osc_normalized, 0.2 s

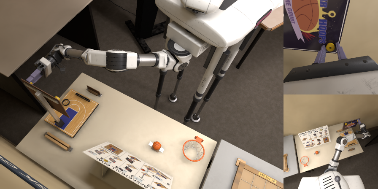R 878 -379 366, 96 29 2, -12 32 94, 33. Base. Camera 904 382 1220, -37 -35 -86, -72 70 2

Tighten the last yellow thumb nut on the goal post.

[0.002, 0.006, -0.003, -0.672, -0.191, -0.013, 0.40, 0.000, 0.000, 0.000]
